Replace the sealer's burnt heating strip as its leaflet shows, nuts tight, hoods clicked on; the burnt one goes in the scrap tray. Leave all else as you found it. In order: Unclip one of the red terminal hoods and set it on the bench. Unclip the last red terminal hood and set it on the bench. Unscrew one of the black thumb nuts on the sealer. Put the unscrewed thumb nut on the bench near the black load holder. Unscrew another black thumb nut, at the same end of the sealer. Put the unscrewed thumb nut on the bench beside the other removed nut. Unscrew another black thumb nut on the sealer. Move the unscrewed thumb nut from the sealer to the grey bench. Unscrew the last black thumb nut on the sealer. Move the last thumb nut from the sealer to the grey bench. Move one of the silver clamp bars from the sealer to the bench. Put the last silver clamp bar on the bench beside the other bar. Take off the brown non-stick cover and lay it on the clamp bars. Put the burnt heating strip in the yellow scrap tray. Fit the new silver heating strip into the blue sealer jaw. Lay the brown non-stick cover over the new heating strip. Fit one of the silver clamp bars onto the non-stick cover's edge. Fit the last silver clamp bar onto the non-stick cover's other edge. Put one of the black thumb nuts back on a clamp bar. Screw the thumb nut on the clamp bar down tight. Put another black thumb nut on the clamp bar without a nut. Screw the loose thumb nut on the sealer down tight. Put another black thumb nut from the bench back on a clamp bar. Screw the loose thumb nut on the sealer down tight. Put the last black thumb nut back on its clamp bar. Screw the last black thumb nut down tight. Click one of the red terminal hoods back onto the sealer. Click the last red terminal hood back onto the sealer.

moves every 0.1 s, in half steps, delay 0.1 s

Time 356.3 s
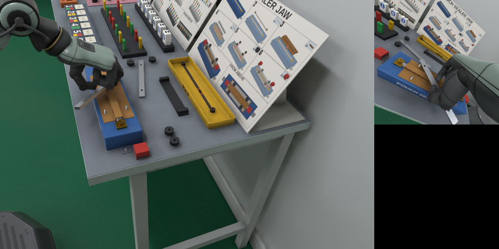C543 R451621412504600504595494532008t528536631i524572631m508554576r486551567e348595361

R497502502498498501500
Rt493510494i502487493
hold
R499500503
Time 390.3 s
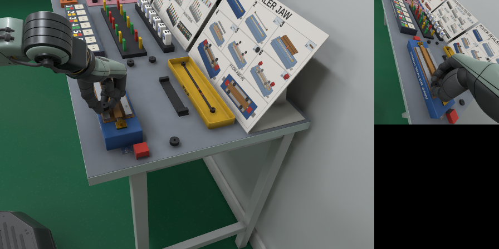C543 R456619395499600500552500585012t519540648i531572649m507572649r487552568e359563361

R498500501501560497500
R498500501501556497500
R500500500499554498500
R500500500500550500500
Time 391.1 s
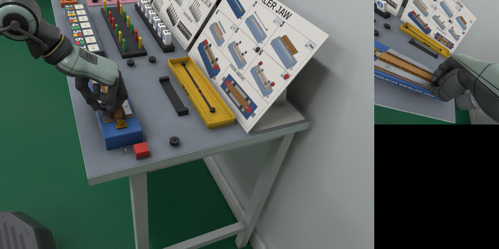C543 R455619395500600500599500515012t518540648i531572649m507572649r487552568e345564359

R500500500500552500500
R500500500498556501500
R501500502498560501500
R501500502500564500500t503522492i497488496m499491496
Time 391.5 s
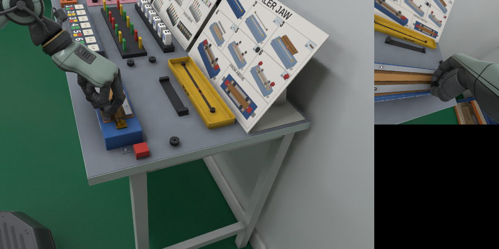C543 R455619395500600500597500475013t519540648i531572649m508572649r487552568e348564360

R501500502500570500500t503521492
R501500502501576502500
R501500502501580502500
R501500502499582503500t503523492i498487495m500490496
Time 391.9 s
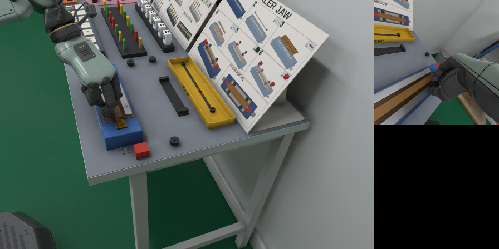C543 R456619396501600500570500428013t519540648i530572649m507572649r487552568e359563368

R503500501499584503500
R502500499499578503500t503524491i498486495
R500496500499548503500
R500494500501516502500
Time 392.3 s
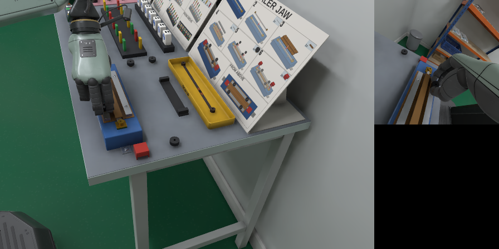C543 R456619396501600499515499401013t519540648i531572649m507572649r487552568e375558379

R500492500
R500490500t503523492
hold
Rt503521493i497488496m500491496
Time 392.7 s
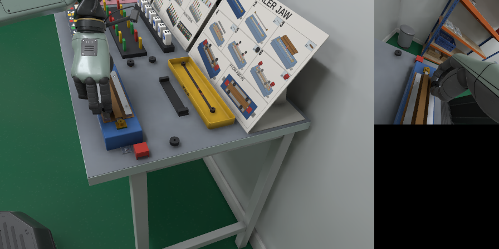C543 R456618396500600500508500400013t519540648i531572649m507572649r487552568e377558380

Rt503520493
Rt503519493i497489496m500492496
Rt502518494
R500496500t502517495i498490496m500493497
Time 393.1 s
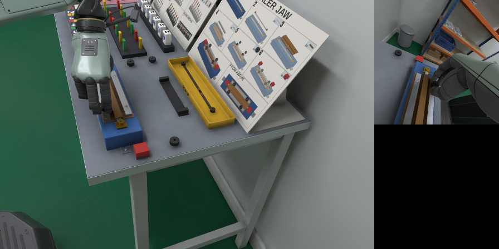C543 R456618396500600500508500400013t519540648i531572650m508572649r487552568e377557380

R500500500500502500500t502513496i498492497m500494497
Rt501505499i500497499m500498499
Rt501500500i500501500m500501500
hold
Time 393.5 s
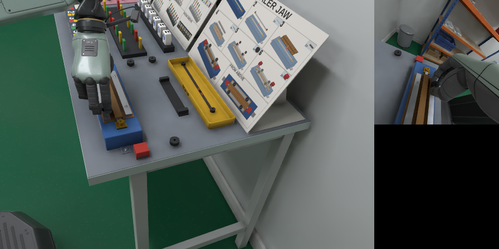C543 R456618396500600500507500400015t519539648i531573650m507573649r487552568e377557380

Rt500499500i500501500m500501500
Ri500501500m500501500
Rt500497500i500503500m500503500
Rt500496499i499504500m500504500
Rt500497500
Ri500501500r500499503
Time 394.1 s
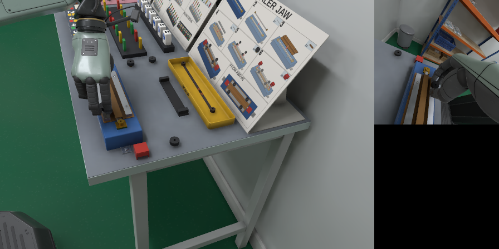C543 R456618396500600500507500400023t519535648i530578650m507577650r487552568e377557380

R498502501500494500500r500497507
R497502499500462500500m501500500r500497508
R499500498500430500500r500498508
R496498498500418500500i500501500
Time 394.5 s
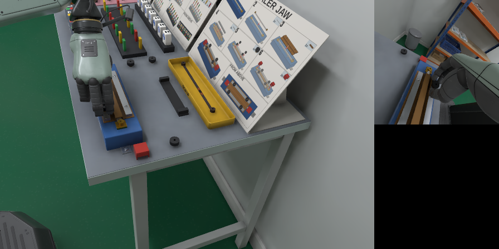C543 R456619396499600500527500404025t519534648i531578650m508578650r487548575e374559378

R496498498502416499500r500500503
R499500498502418499500r500500502
R499500498501422497500
R499500498501428497500
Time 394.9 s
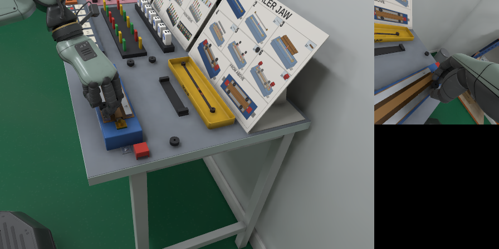C543 R456618396499600500579501438025t519534648i531579650m508578650r487548579e358563367

R499500498501432497500
R499500498502438499500
R499500498502442499500
R499500498501446497500
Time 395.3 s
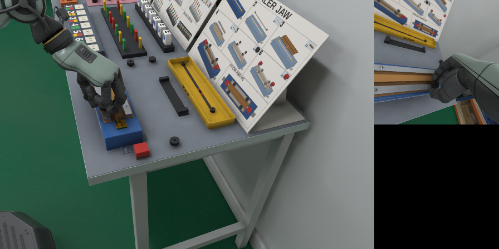C543 R455618396499600500599501484025t519534648i531579650m508578650r487548580e348564361

R499500498502450499500
R501498497502452499500
R502498499502452499500
R500500500500452500500
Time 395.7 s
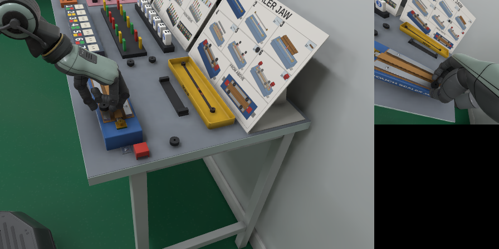C543 R455618395500600500597500524025t519534648i531579650m508578650r487548580e345564359

R502500499500450500500
R501500497500448500500
R501502497501446502500
R502500499501442502500
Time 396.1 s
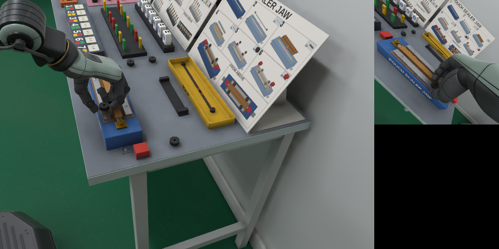C543 R455619395500600499580500559025t519534648i531579650m508578650r487548580e348564360

R502500499500438500500
R502500499500432500500
R502500499499426503500
R502500499499420503500
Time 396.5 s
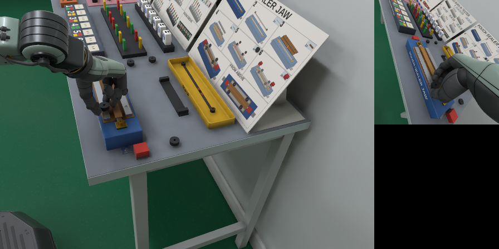C543 R456618395501600500541500591025t519534648i531579650m508578650r487548580e359563361

R503500498499416503500
R502500499499414503500
R503500501499412503500t500501500i500499500m500499500
R501500502498410501500t500504500i500496500m500495500
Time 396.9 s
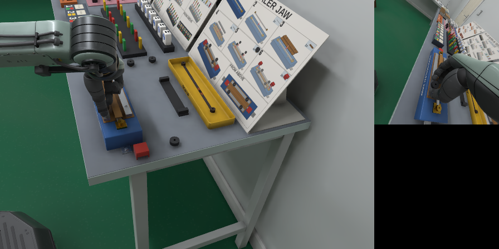C543 R456619395501600501478500597025t519534648i531579650m508578650r487548580e379559361

R500498500498416501500
R500498500498450504500t500504500i500495500
R500498500498484504500t501508498i499496499m500497499r500500499
R499498498498498501500t502521493i498490497m499491496r500500497
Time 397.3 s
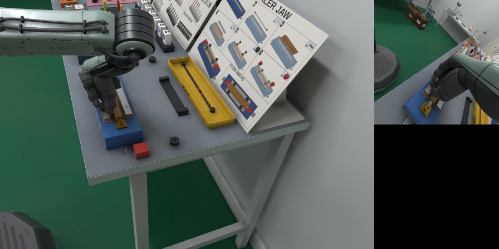C543 R456619395500600501435499576018t519538649i531576650m508574650r487548580e395552365

Rt504531487i498485494m499486493r500500496
R500500500500506500500t503526490i498486495m499488494
R497500499500538500500t504525491i498486495m499488495r500500496
R497500499497572499500
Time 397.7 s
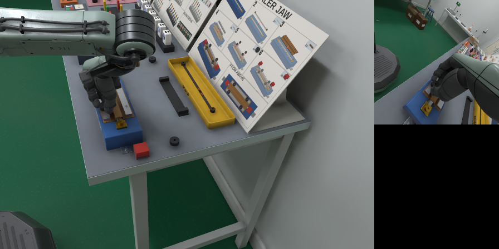C543 R457619395500600500439500579014t519541647i531575650m508573649r487548576e395551365

R497500499499586498500t503523492i498487496m500489496r500500497
R497500499502590499500t503521492i498488496m500491496r500501497
R496500501502590499500t502519494i498489497m500491497r500501497
R496500501500586500500t502517495i498490497m500492497r500501497
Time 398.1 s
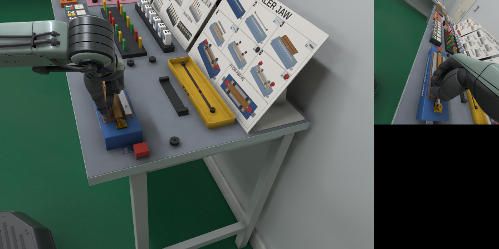C543 R456619395500600500501500600014t519541648i531575650m508572649r487549572e378559361

R496500501500582500500t502515495i498491497m500493497r500501497
R497500502499578498500t502514495i499492497m500494497
R498500501499572498500t502513497i499493498m500494498r500501498
R498500501501566497500t502512497m500495498r500502499
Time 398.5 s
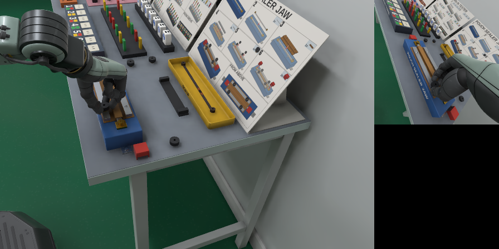C543 R456619395499600500559501581015t518540648i531574649m508573649r487550568e359563361

R497500502501560497500t503516495i498491497m500493497
R497500502499556498500
R498500501499552498500t503514496i499492498
R499500503499550498500t503512496m500494498
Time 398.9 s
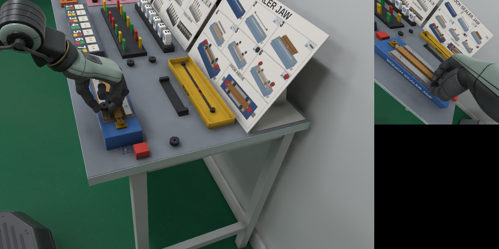C543 R455619395499600500588500547015t519540648i530575650m508573649r487552568e348564360

R499500503499548498500
R499500503499548498500i499493498
R499500503500550500500t502511497
R499500503500550500500t502512497
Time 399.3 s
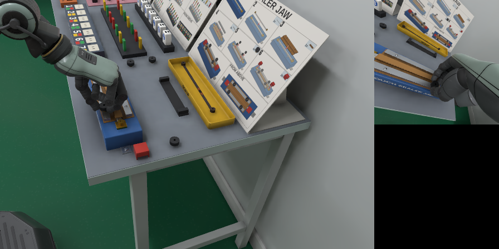C543 R455619395500600500599500511015t519540648i531575650m508573649r487552568e344564359

R499500503498552501500
R499500503498556501500i498493498
R499500503497560499500
R502500503498566501500t502510497i498494498m500495498
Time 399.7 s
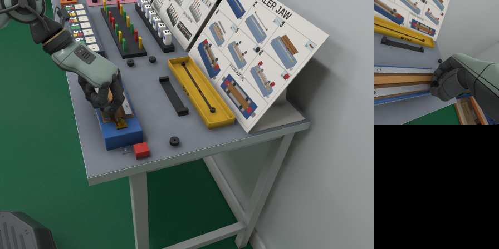C543 R455619395500600501595500470015t519540648i531575650m508573650r487552568e348564360

R502500503500572500500i499494498
R501500502500576500500t502509497m500496498
R502500503498580501500t502510497
R502500503497582502500t502512497i499493498m499495498
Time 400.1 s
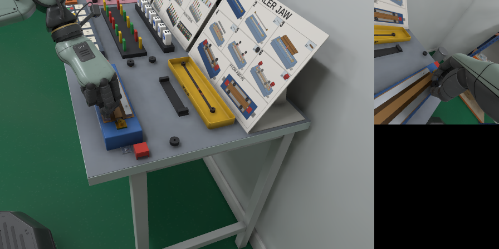C543 R455619396501600501564500423015t519539648i531575650m508573649r487552568e358563367

R504500502498582501500t503516495i498491497m499493497
R503500501499574503500t502513496i499493498m500494498
R503498501499548503500t501504499i500498499m500498499
R503498501498522501500t500499500i500501500m501501500
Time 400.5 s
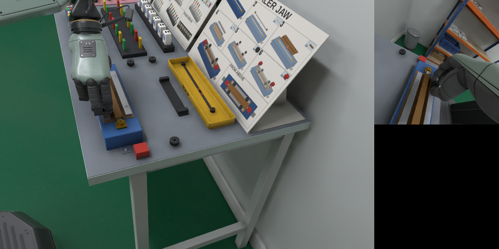C543 R456619396501600500513500401015t519540648i531574650m508573649r487552568e374559378

hold
Rt501499500i500501500m500501500
Rt501499500i500501500m500501500
Rt501498500i500503500m500503500
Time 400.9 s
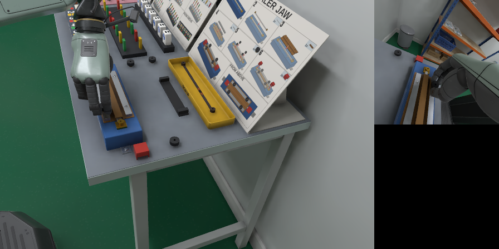C543 R456619396500600500507500400019t518537648i531576650m508575649r487552568e377557380

R500500500t501498500
Ri500501500
R500500500501480502500m500501500r500499503
R498500501501446502500t500499500m500501500r500499506
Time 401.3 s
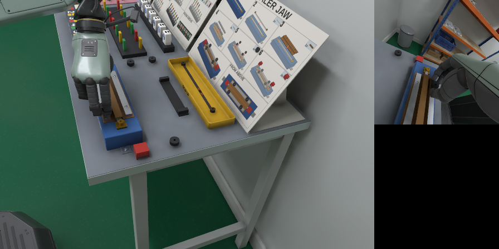C543 R456619396500600500510500400023t519535648i531578650m509577649r487552568e377557380

R496500498500422500500r500499506
R496500498501416497500i500501500r500499506
R496500498501418497500r500498505
R499500498499420498500t500499500r500498504
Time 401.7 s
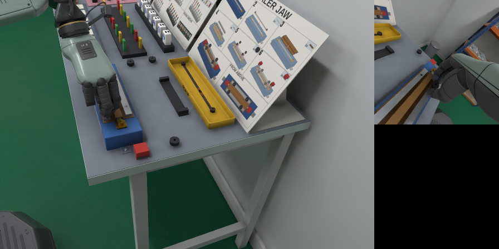C543 R456619396499600500562501422024t519535648i531578650m509578649r487550575e364562371

R499500498502424499500r500499503
R499500498502430499500
R499500498501436497500
R499500498501440497500r500500501
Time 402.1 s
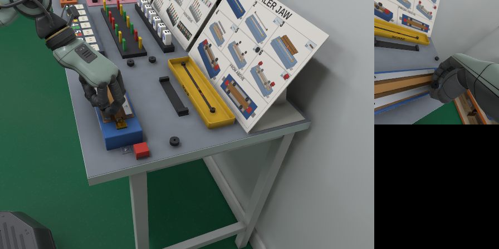C543 R455619396499600499595501468025t519534648i531579650m509578649r487549579e351564362

R499500498502444499500
R500500500502448499500
R499500498502450499500
R501500497502452499500
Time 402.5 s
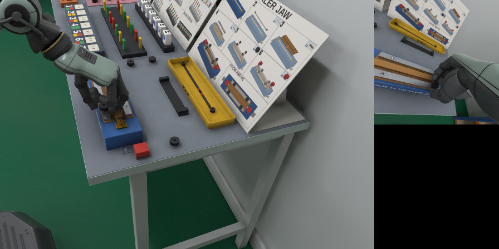C543 R455619395500600499599500510025t519534648i531579650m509578649r487549580e345564359

R501500497500452500500
R502500499500452500500
R502500499500450500500
R499500498501448502500
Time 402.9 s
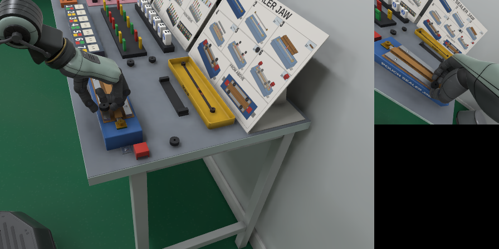C543 R456619395500600499589500546025t519534648i531579650m509578649r487549580e346564360

R499500498501444502500
R502500499500440500500
R502500499501434502500
R502500499501430502500
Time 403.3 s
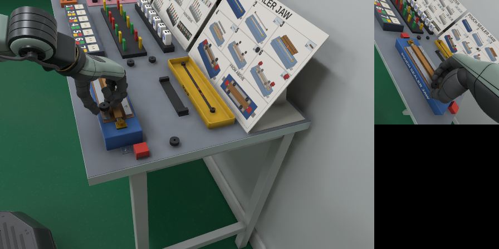C543 R455619395501600500560500580025t519534648i531579650m509578649r487549580e354564360

R502500499498424501500
R502502499499418503500
R502500499499414503500
R503500501499412503500
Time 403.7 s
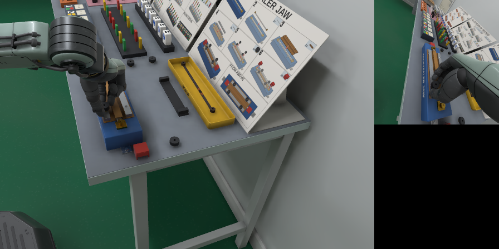C543 R456619395501600500503500600025t519534648i531579650m509578649r487549580e371561361

R503500501499410503500t501502500i500497500m500497500
R503498501498412501500t501503500i500496500m500496500
R501498502497432502500i500496500m500496500
R498498501497468502500t500503500i500496500m500501500
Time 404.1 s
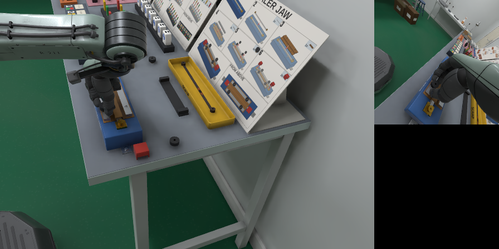C543 R457619395501600501441500581021t520536648i531576650m509576650r487549580e392554364

Rt500502501i499500500
Rt500505499i499497499m499497499
Rt502519494i498491497m499489496r500500497
R499502498500520500500t504531487i498484494m499483493r500500496
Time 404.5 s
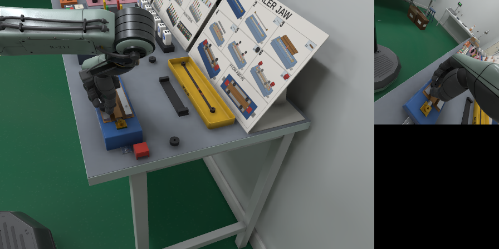C543 R456618395500600500435500576018t519538648i530575650m508575649r487549580e395551365

R499502498500556500500i498484494
R497500499500582500500i498483494m499485494r500500497
R496500498500590500500t504527489r500500497
R494500499500590500500t504526490i497485495m499487495r500500497
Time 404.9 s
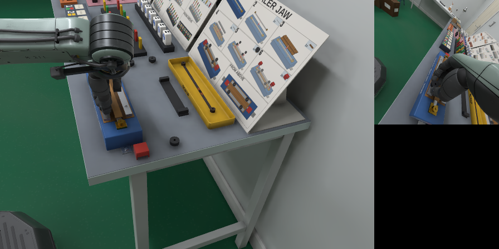C543 R456619395500600500475500597014t519540647i531574649m508573649r487549575e386556362

R496500501500588500500t504524491i497486495m500488495r500501497
R496500501502584499500t504521493i498488497m500489496r500501497
R496500501501580497500t504519494i498489497m500491497r500501497
R497500502499574498500t503517495i498490497m500492497r500501497
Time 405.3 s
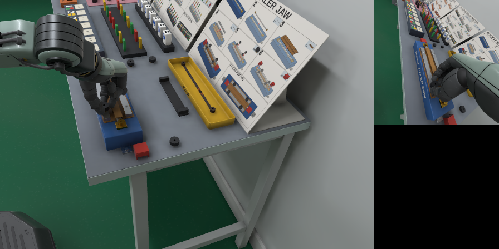C543 R456619395499600500540500592015t519540648i531574650m508573649r487550571e365562361

R497500502499568498500t503514495i499492497m500493497r500501497
R497500502499564498500t503512497i499493498m500494498
R497500502499558498500t502511497m499495498r500501499
R497500502500554500500t503514496i499492498m499493498
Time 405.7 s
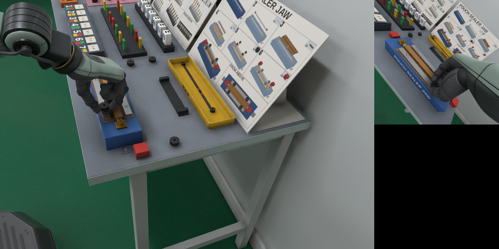C543 R456619395500600500580501560016t519538648i531574650m508573649r487551568e351564360

R497500502502552499500t503516495m499493497
R498500501499550498500t503515495
R498500501499548498500t503514496i498493498
R499500503499550498500
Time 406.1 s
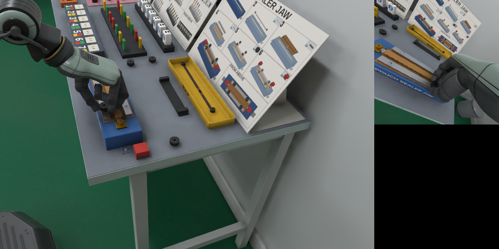C543 R456619395500600500597500525015t519539648i531574650m507573649r487551568e345564359

R499500503500550500500
R499500503500552500500
R499500503500554500500
R499500503498558501500
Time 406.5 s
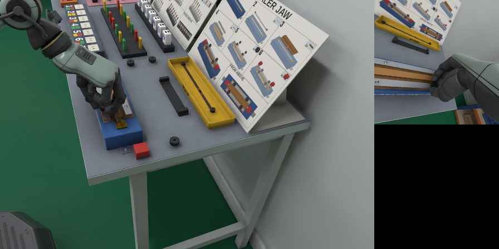C543 R455619395500600501599500486015t519539648i530574650m507573649r487551568e346564359

R501500504498562501500
R501500504498568501500
R502500503500574500500
R502500503500578500500
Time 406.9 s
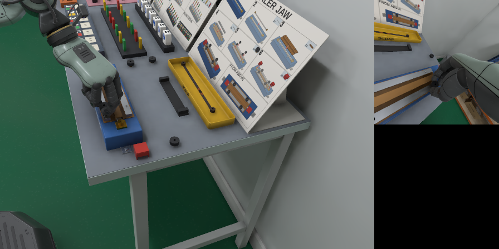C543 R455619395500600500580500440015t519539648i530574650m507573649r487551568e353564364

R502500503498582501500
R504500502499584503500
R504500502499580503500
R504498502498562501500t501507498i500496499m500497499
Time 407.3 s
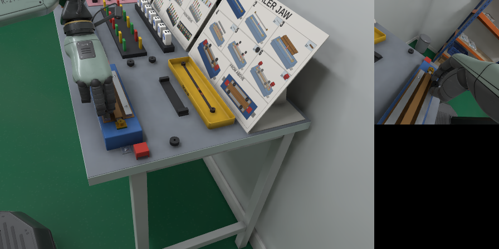C543 R456619396501600501530501404015t519539648i530574650m507572649r487551568e368561374

R503498501498534501500t501500500i500500501m500499500
Rt500499500i500501500m500501500
R501500502501504502500
R501500502t501500500i500502500m500501500
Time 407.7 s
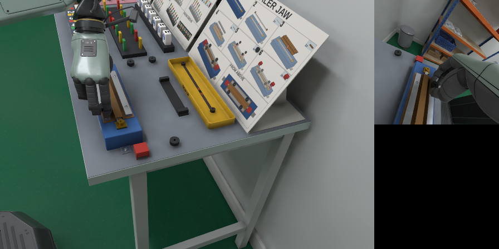C543 R456619396500600500508500400019t519537648i531575651m507574650r487551568e377558379

Rt501499500i500502500m500501500
Rt501497500i500503500m500502500
Rm500503500
R500500500500492500500t500499500m500502499
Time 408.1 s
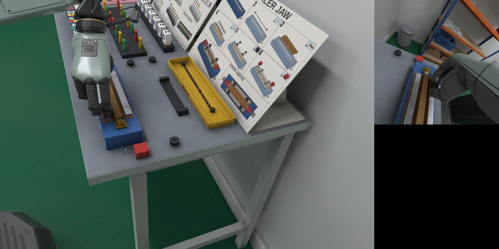C543 R456619396500600500507500400023t520535648i531578650m507576650r487551568e377557380

R500502500500462500500m500501500r500499502
R497502499500432500500m500501500r500499506
R496500498499418498500r500497508
R496498498499416498500t500499500m501501500r500498508
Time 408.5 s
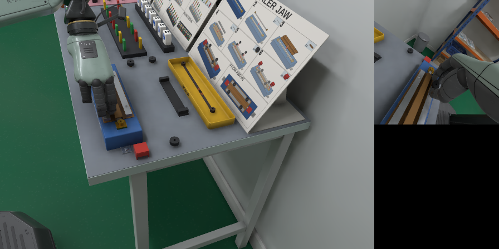C543 R456619396499600500542500409024t520534648i531579650m507578649r487550571e370560376

R496500498502418499500r500499506
R499500498502422499500
R499500498501428497500r500500502
R499500498501432497500
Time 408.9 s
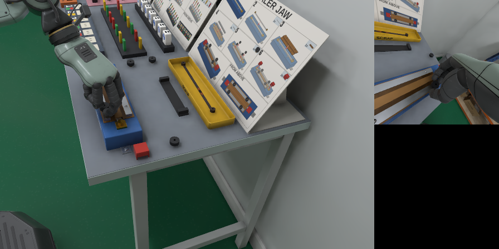C543 R456619396499600500587501450026t519534648i531579650m508578649r487549579e355564365

R499500498502438499500
R499500498502442499500
R501500497501446497500
R501500497502450499500
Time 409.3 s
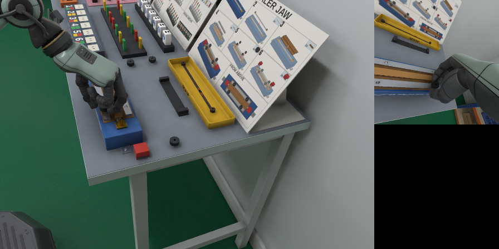C543 R455619396499600499600501495026t519534648i531579650m508578649r487548579e347564360

R499500498502452499500
R500498500502452499500
R502498499502452499500
R502500499500450500500
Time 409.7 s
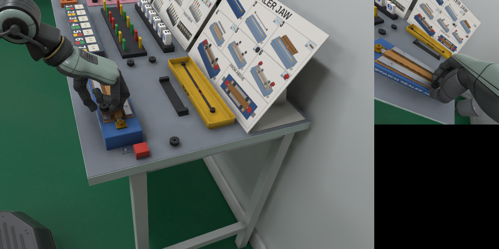C543 R455619395500600500595500533026t519534648i531579650m508578649r487548579e345564359

R501500497500448500500
R501500497501446502500
R502500499501442502500
R500502500500438500500
